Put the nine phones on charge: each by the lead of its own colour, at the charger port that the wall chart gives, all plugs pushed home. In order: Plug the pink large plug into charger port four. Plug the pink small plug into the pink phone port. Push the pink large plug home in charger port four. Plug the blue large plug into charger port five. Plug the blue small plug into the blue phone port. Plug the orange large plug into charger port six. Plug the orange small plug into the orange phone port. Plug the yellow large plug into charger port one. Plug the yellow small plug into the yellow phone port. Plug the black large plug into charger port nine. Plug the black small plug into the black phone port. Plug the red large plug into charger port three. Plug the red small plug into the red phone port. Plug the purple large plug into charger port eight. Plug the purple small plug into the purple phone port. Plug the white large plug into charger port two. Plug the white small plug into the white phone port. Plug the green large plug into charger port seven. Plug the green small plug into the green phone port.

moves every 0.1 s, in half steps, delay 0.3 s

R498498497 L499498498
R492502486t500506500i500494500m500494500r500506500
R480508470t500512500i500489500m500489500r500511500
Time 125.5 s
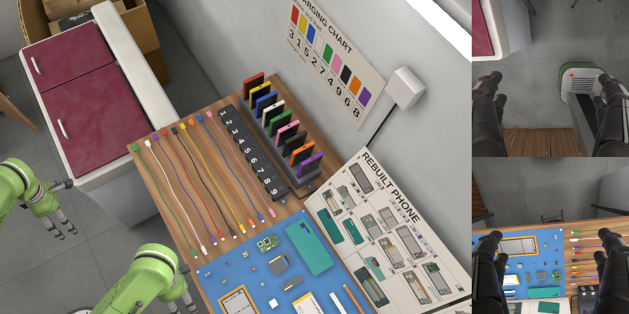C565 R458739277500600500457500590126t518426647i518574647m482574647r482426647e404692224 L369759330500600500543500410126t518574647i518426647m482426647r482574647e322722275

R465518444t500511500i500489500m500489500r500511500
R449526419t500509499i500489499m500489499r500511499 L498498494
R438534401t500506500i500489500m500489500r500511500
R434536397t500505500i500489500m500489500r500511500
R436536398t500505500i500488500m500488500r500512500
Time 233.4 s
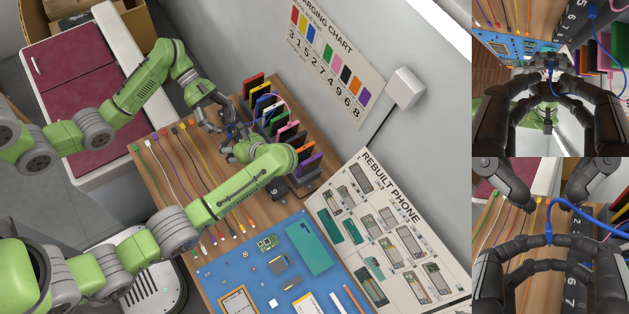C565 R492754381453569554575500566003t519490630i518509631m482506629r482494629e458715304 L488739386559548435572504569024t518520647i518480647m482480647r482521647e393735381

L504504492
L501502494
hold
hold
hold
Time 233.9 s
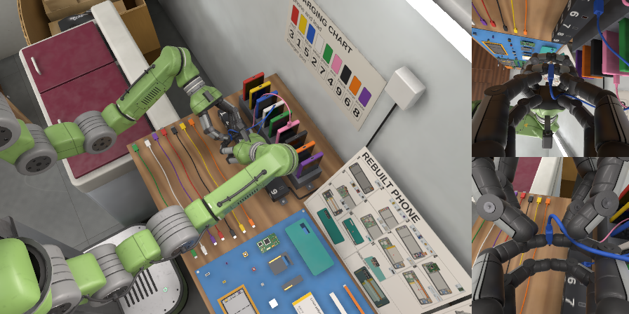C565 R492754381452569554575500566003t518490630i518509631m482506630r482494630e458715304 L490741383559548436572503569023t518520646i518480646m482480647r482519647e393735380

Lt500498500i500502500m500503500r500497500
Lt500495500i500504500m500505500r500495500
Lm500505500r500495500
Lt500495500i500504500m500506500r500495500
Lt500494500i500505500m500506500r500495500
Lt500494500m500506500r500494500
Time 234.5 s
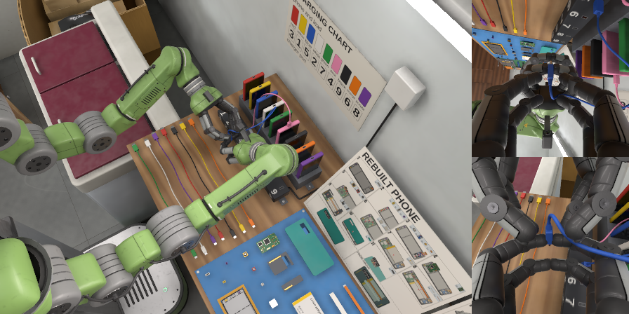C565 R492754381452569554575500566003t518490630i518509631m482506630r482494630e458715303 L490741383560548436572503569020t518517647i518481647m482485647r482515647e393735380

Lt500494500i500506500m500506500r500494500
Lt500493499i500507499m500506499r500494499
Lt500493499i500507499m500506499r500494499
Lt500493499i500508499m500505500r500494500
Lt500498499m500505500r500494500
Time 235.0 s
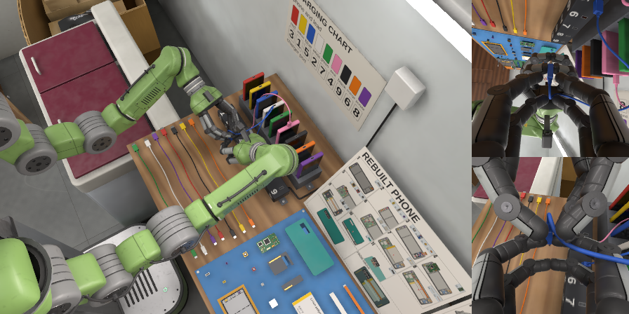C565 R492754381452569554575500566003t518490630i518509631m482506630r482494630e458715303 L490741383560548436572503569012t518511647i518483648m482493647r482509647e393735380

Lt500499499i500507499m500506499r500493499
Li500507499m500507499r500492498
Lr500495498
Lt500487494i500517492m500520489r500479489
Lt500475487i500533480m500535476r500464476
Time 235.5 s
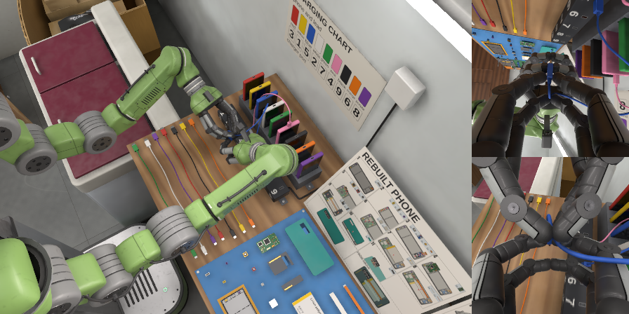C565 R492754381452569554575500566003t518490630i518509631m482506630r482494630e458715303 L490741383560548436572503569006t518510647i518488647m482494648r482507649e393735380

Lt500467479i500543468m500544463r500454463
Li500542469
Lm500542464
Lt500470480
hold
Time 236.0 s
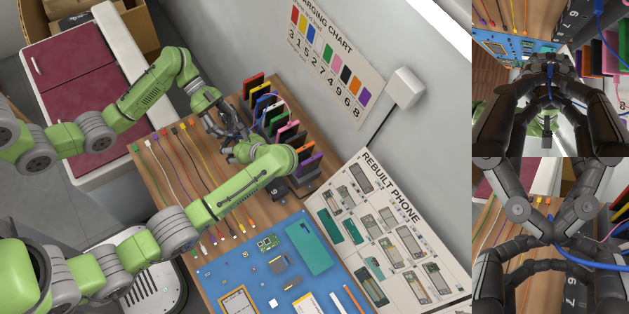C565 R492754381452569554575500566003t519490630i518509631m482506630r482494630e458715304 L490741383560548436572503569001t518507646i518490646m482497647r482506648e393735380

hold
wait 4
Rt500505497i500491495m500493496r500507496
Rt500499499i500499498m500502499r500499499
Rt500492501i500508499m500511500r500489500
Rt500491500i500511500m500514501r500486501
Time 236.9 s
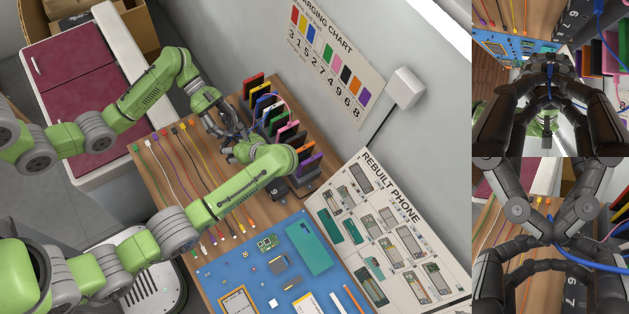C565 R492754381452569554575500566003t518490630i518509631m482506630r482494630e458715304 L490741383560548436572503569001t518507646i518490646m482496647r482506648e393735380

Rt500491500i500512500
Rt500494500i500510501 Lt501472483i500539473m500540468r500458468
Rt500496500i500503500 Lt500478487i500532480m500534476r500465476
Lt500484492i500524488m500525484r500473484
Ri500498500 Lt500486493i500521489m500523486r500475486
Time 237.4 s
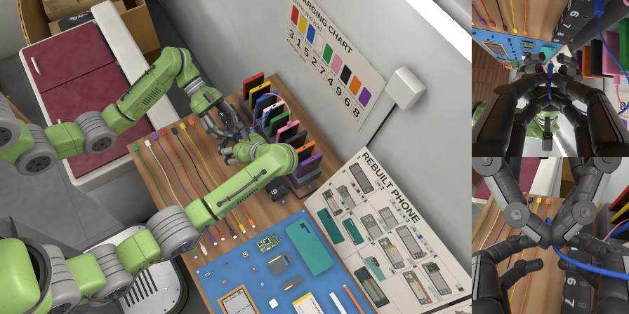C565 R492754381452569554575500566025t518479631i518520630m482519631r482481631e458715304 L490742383560548436572504569001t518507646i518490646m482496647r482506648e393735380

Rt500502500
Rt500503500
hold
R499498496t500502500
R502496493
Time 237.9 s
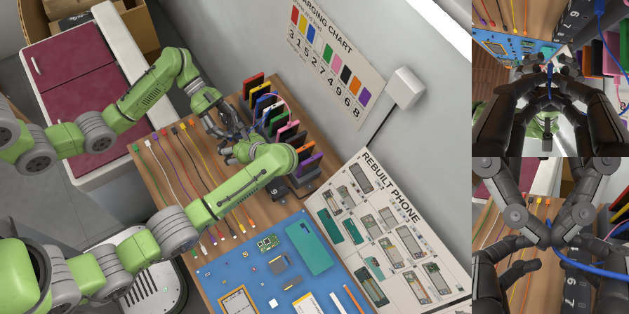C565 R492754381452569554575500566025t518479631i518520631m482520631r482480631e458715304 L490742383560548435572504569002t518508646i518490646m482495648r482506648e393736380

R508496487t500502499
R514494479t500501500
R518494477503502500500 L500498500500496503500
R517494482506504501500 L503496508501488504500
R512496489504506502500 L508494517502476506500
L512494526502464509500
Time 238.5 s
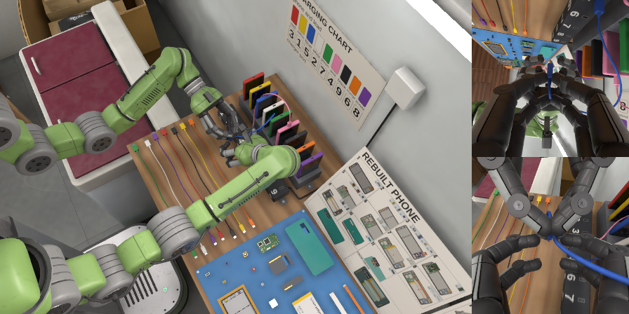C565 R495753378453569554575500566023t518481631i518520631m482520631r482480631e459714302 L490742383560548436572504569002t518508646i518490646m482495648r482506648e393735380

R499498498 L517494532504458512500
L519492536504454512500t500483491i500524487m500526484r500473484
L518492534504454512500t500480489i500528484m500530480r500469480
L519492536504454512500t500478488i500532481m500534477r500465477
R500498503506504501500 L521490534505452514500t500475485i500536477m500538473r500461473
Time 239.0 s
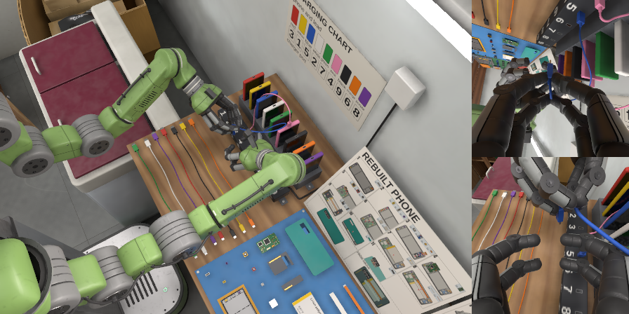C565 R497753377454567557577499563023t518481631i518520631m482520631r482480631e460715301 L495741390571555455549507587002t518508646i518490646m482495647r482506648e391737377

R502498509511512504500 L521492534505452514500t500472482i500539473m500541468r500458468
R502500513515518506500 L520492533504452512500t500470480i500542469m500543464r500455464
R504498515518522507500 L521492534504452512500
R502500516519522508500 L521492534505452514500r500456464
R503500518519522508500 L522492536504454515500
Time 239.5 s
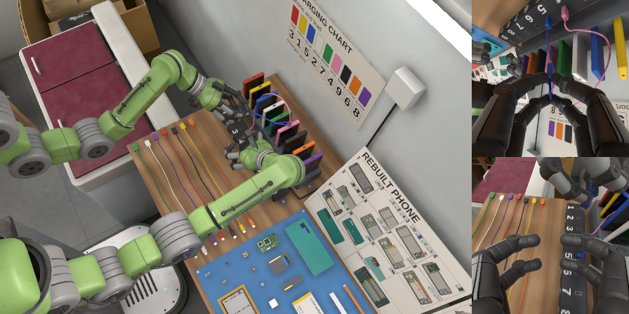C565 R497753378456564563581498559023t518481631i518520631m482520631r482480631e458718299 L500739401576565489508508599001t518507646i518490646m482496647r482505648e394735374

R502500519519524508500 L522494536504454515500
R503500520519524508500 L524494535504456512500
R502502519519524508500 L530494533504462509500
R500500520519522506500 L537496532503474508500
R500500520519522506500 L544500532501486504500
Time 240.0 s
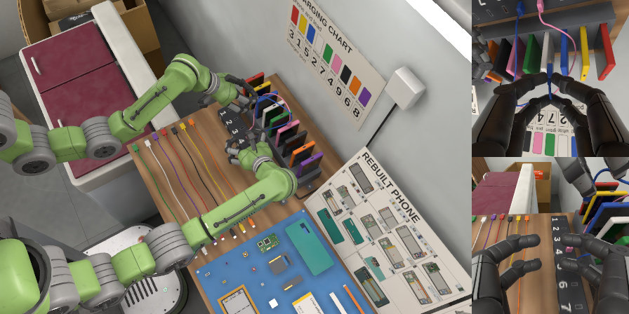C565 R499752384466549581591496540023t518481631i518520631m482520631r482480631e452726295 L507738412565573521465503594001t518507646i518490646m482496647r482505647e404728373

R501500522519522508500 L549502531
R502500519516522508500 L542502526
R501500514515518506500 L532502519
R498500511512514503500 L517502510
R499500508510512503500 L505504504
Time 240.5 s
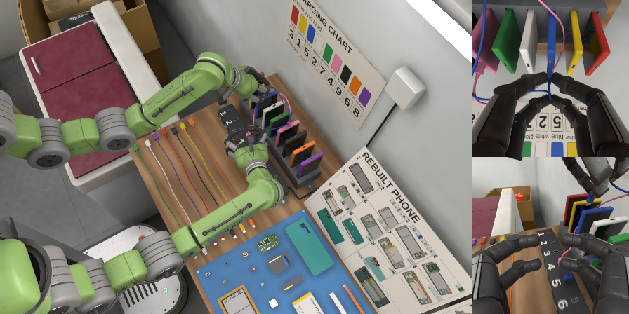C565 R501752390481533593598498520023t518481631i518520631m482520631r482480631e445733292 L518738421557576532450500587001t518507646i518490646m482496647r482505647e416719376

R498498504507508502500 L499504498t500473483i500539473m500541469r500458468
L496502498502500499500t500478488i500532481m500534477r500465477
Lt500484492i500524488m500526485r500473484
Lt500486493i500522489m500524486r500475486
hold
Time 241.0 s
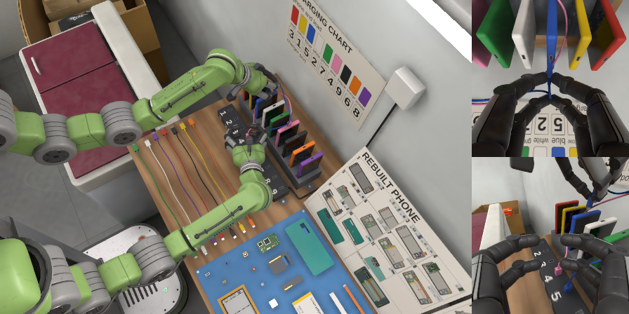C565 R501752393491524597600500510023t518481631i518520631m482520631r482480631e441736291 L521740423557576532451500587001t518507646i518490646m482496647r482505647e417718377

Lm500524486
R497498500
R497496502 L497498500
hold
R497498500
hold
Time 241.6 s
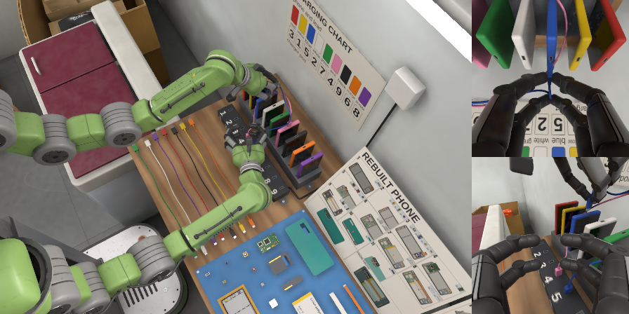C565 R501752393491524597600500510023t518481631i518520631m482520631r482480631e441736291 L521740423557575533451500587002t518508646i518490646m482495647r482506648e417719377

hold
L494498499502500493500
L493500498505498486500
L493504498506498488500
L496504498504500492500
L497506500502500496500
L497508500
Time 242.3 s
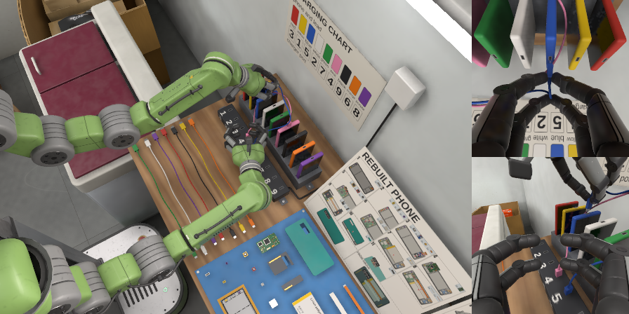C565 R501752393491524597600500510023t518481631i518520631m482520631r482480631e441736291 L521740423561571535450501586002t518508646i518490646m482495647r482506648e414723376

L499510498
L497514500
L497518500t500484492i500524488m500526485r500473484
L497522500t500481489i500528484m500530480r500469480
L497528500t500478487i500532481m500534477r500465476
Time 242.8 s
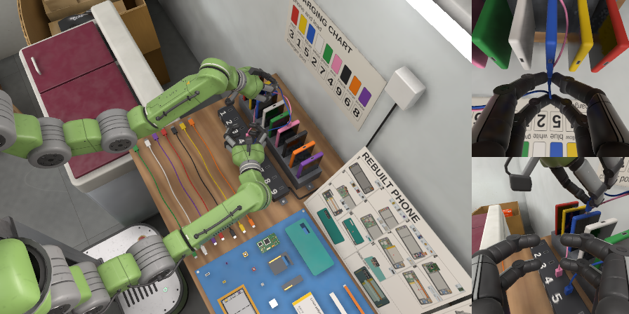C565 R501752393491524597600500510023t518481631i518520631m482520631r482480631e442736291 L521742423563569536450501586002t518508646i518490646m482495647r482506648e413724375

L498532501t501475485i500536477m500537473r500461472
Lt501473483i500539474m500541469r500458468
L498524501t501471481i500542470m500543465r500456464
hold
hold
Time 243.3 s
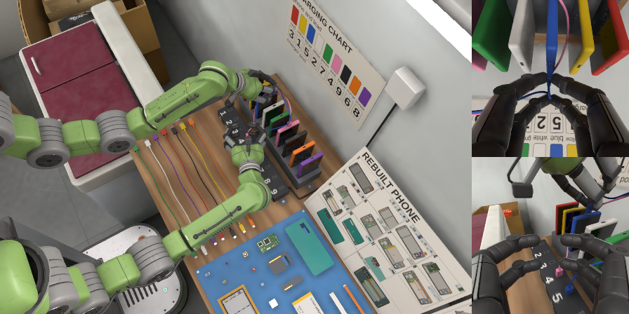C565 R501752393491524597600500510023t518481631i518520631m482520631r482480631e442736291 L521743423564568536450501586001t518507646i518490646m482496647r482505648e412725375

R501498492 L497512500t501474483i500539473m500539469r500460468
R504498482503500500500 L499504498t501487492i500523487m500521485r500477484
R505498474 L499500496t501504499i500502498m500497497r500502497
R506498468503500500500 L498498494501502502500t501509501i500494501m500488500r500511500
R506494458506500501500 L492498493500502503500t500509501i500492501m500486501r500513500
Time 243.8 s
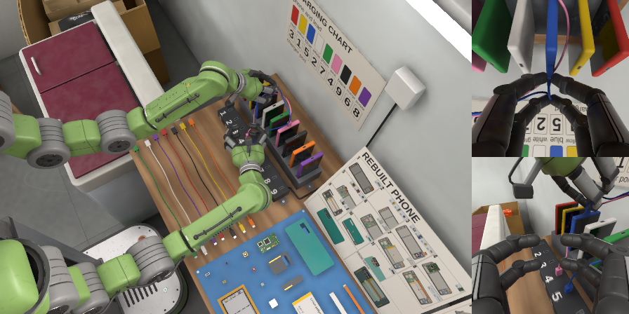C565 R502752391491523597600500510023t518481631i518520631m482520631r482480631e441736290 L521743423563569536450501586002t518508646i518490646m482495646r482505647e413725375

R507494450 L487498492498500504500t500508502i500492502r500513501
R508492444506500501500 L482498489498500507500t500503500i500496500m500496500r500509500
R509494443506498501500 L476500485496500508500t500499500i500499500r500502500
R511496444506498501500 L471498485494500509500t500498500i500501500m500501500r500498500
R511494444506500501500 L467498483494500509500i500501500r500496500
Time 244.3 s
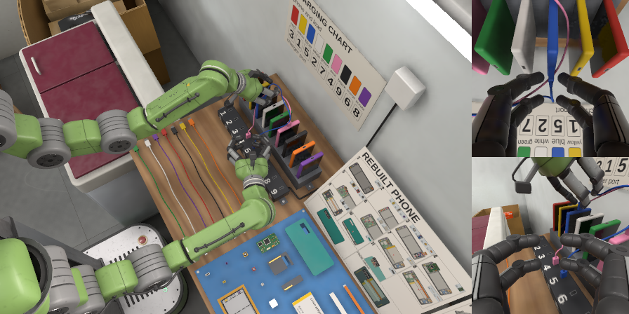C565 R504751380491520598600500509023t518481631i518520631m482520631r482480631e440738285 L519743421561572535450500587020t518518647i518482647m482482647r482519646e412725374

R511494444506500501500 L458496477494500509500
R511494444506498501500 L448490471496500508500
R509494446506498501500 L438478464
R509494448504500499500 L429470459498500504500
R506496455504500499500 L418462454
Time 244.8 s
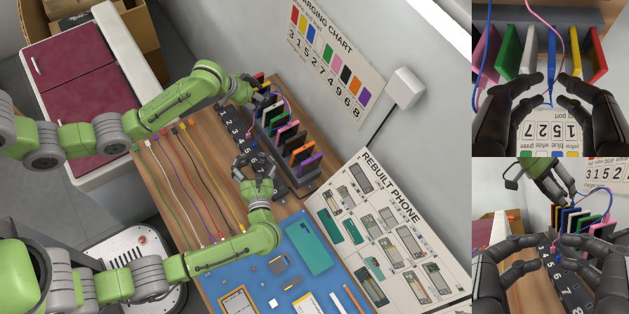C565 R508749363490514598599500510023t518481631i518520631m482520631r482480631e440739279 L507742414555577531450500587017t518516647i518483647m482483647r482517646e408726372

R505496466 L415458454
R504498475503500500500 L432464463
R503496478503500500500 L456474475
R502498486 L479488488
hold
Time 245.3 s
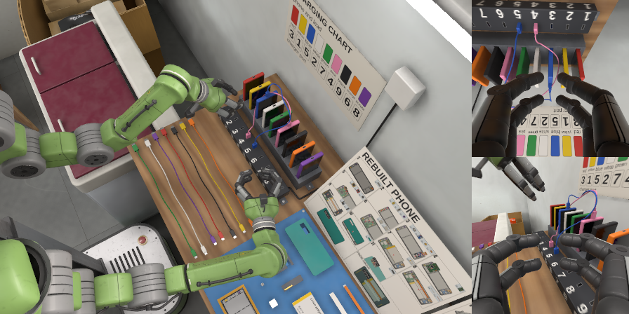C565 R510749354490511599600500510023t518481631i518520631m482520631r482480631e440739276 L489733404554578531450500587017t518516647i518483647m482483647r482516646e395729366

hold
hold
Lt500501500
Lt500508503i500492503m500492503r500508503
Lt500526505i500474505m500474505r500527505
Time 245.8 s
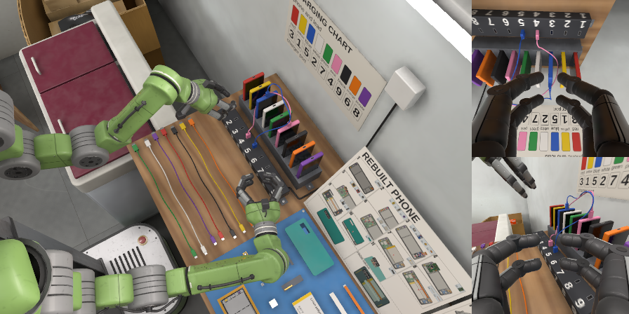C565 R510749352490510599599500510023t518481631i518520631m482520631r482480631e440739276 L487732403554579531450500587017t518516647i518483647m482483647r482516646e394729366

L497498500t500543503i500455503m500455503r500546503
Lt500545498i500452498m500452498r500548498
Lt500533495i500465495m500465495r500534495
hold
Lm500494497
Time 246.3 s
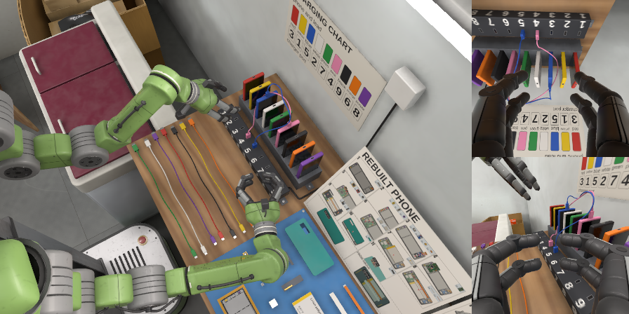C565 R510749352490510599599500510023t518481631i518520631m482520631r482480631e440739276 L487732403554579531450500587097t518557651i518444652m482443652r482557651e394729366

Lt500502499
hold
R497498500500498500500 L494500499t500495500i500503500m500502500r500498500
R488498497500494500500 L483508500497490500500t500489500i500508499m500508500r500492500
R473500490500488500500 L467516500494478502500t500488500i500511499m500512500r500489500e490510493
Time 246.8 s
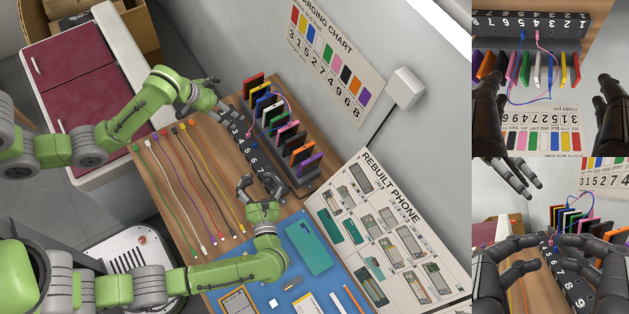C565 R510749352490510599599500510023t518481631i518520631m482520631r482480631e440739276 L487732403554579531450500587126t518574647i518426647m482427647r482573647e394729366

R447500483500474500500 L444528499488462504500t500491499i500510499m500511499r500490499e479514488
R426498475500462500500 L428540501484448505500t500494499i500511499m500511499r500490499
R417496473500458500500t500499500 L424548505482442506500t500495500i500512500m500512500r500489500
R417500473500458500500 L427556510482438506500t500495500i500512500m500513500r500488500
R434500479500464500500 L436560515482438506500t500494500i500513499m500513498r500488500
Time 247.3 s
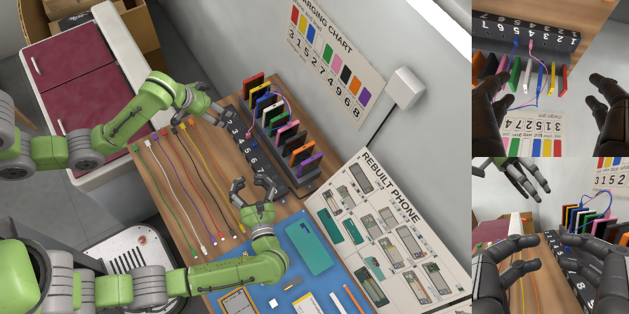C565 R500749349473510596596500527023t518481631i518520631m482520631r482480631e440738275 L476738403543582537430505571103t518559646i518440647m482441646r482560647e388731363

R458500487500474500500 L444564522480438507500t500493500i500512495m500513494r500488496
R478498494 L452566526479438506500t500492500i500513490m500513488r500488491
R492498499500494500500 L456568528479438506500t500492500i500513485m500513486r500487485
L465570534482438506500t500491496i500511489m500511490r500489488
L477572540482438506500t500491492i500510493m500510495r500490492
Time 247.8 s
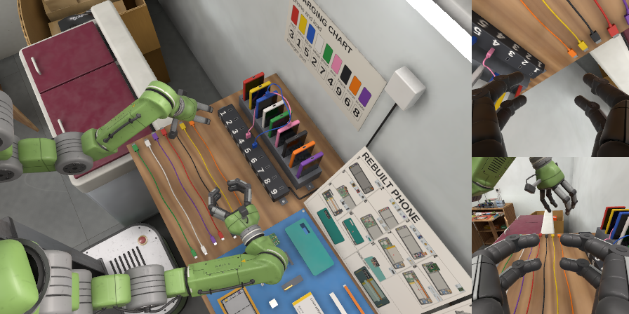C565 R485749344450510586586500550024t518480631i518520631m482520631r482480631e440737275 L459755408517591539402509520073t518550647i518460642m482462641r482541643e383731363

L489576546482440506500t500491489i500510498m500509499r500490497
L496574548484444505500t500488488i500506500m500505500r500490499
L499558538487456502500t500489491i500505500m500505500r500495500
L499538526491470502500t500491495i500505500m500504500r500495500
L498518511497484500500t500492498
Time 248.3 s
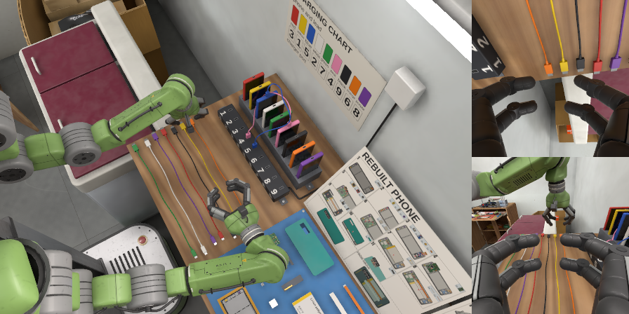C565 R485749344449511585586500551024t518480631i518520631m482520631r482480631e441736276 L454775418492597525407502463042t518534636i518476631m482477631r482524631e390729370

Lt500494500
L496498498
Lt500496500
L498500501t500499499i500503499m500504499r500497499
L494512509t500499500i500501500m500501500r500499500
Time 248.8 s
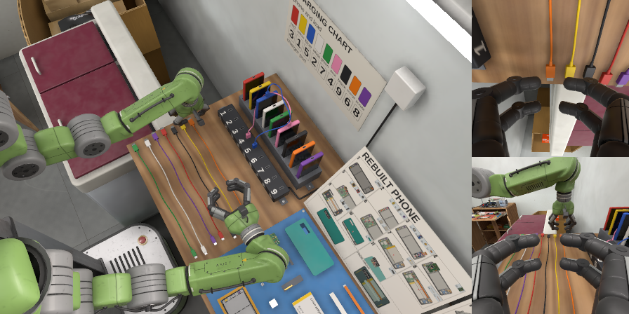C565 R484749344449510585586500551024t518480631i518520631m482520631r482480631e441736276 L454780422488597520413500450025t518522631i518481631m482481631r482519631e393728373

L489526518499500498500t500499500i500503499m500504499r500497499
L486534521i500499500m500499500r500501500
L486536518
L491532512t500499500
L497526502
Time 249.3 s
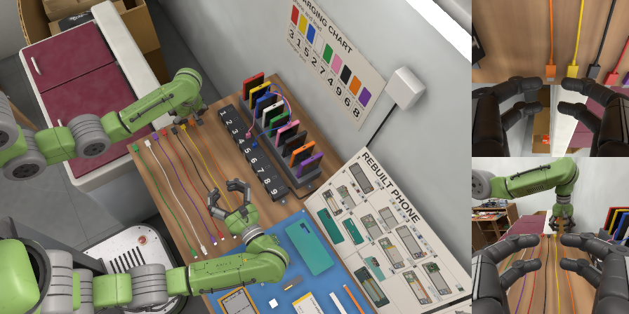C565 R485749344449510585586500551024t518480631i518520631m482520631r482480631e441736276 L452785425489598519413500450020t518520630i518483630m482483630r482517630e392730374

L500516500
L504508502
L509504506
L513504508
L516502511
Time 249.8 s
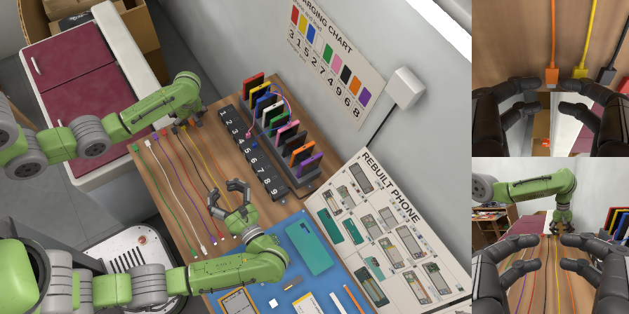C565 R485749343449510585586500551024t518480631i518520631m482520631r482480631e441736276 L452791427489598519413500450020t518518630i518482630m482482630r482519630e392732375

L514502509t500500501
L509502506
L503504500
hold
L497500500
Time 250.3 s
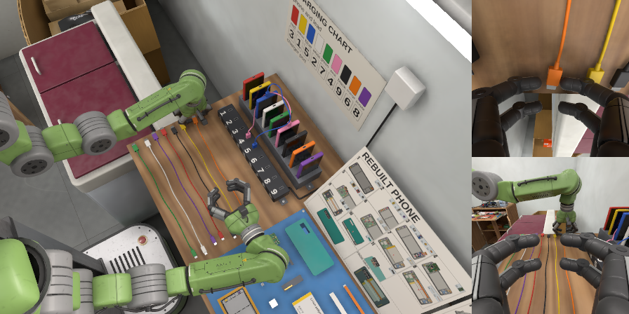C565 R485749344449510585586500551024t518480631i518520631m482520631r482480631e441736276 L456792429489597519413499450021t518519631i518482630m482482630r482519630e396730377

hold
Lt500501500
hold
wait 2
L497500500
hold
